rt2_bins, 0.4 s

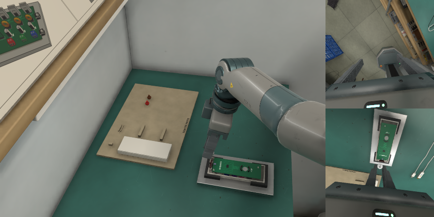R 377 -537 80, 8 -17 -98, 88 47 -1, 19. L 413 156 324, 0 0 -100, 0 -100 0, 128. Base. Camera 921 -188 785, -55 -52 -65, -65 76 -5

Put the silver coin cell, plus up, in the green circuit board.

0 107 179 122 122 126 124 225 128 128 128 128 128 128 0 128 128 128
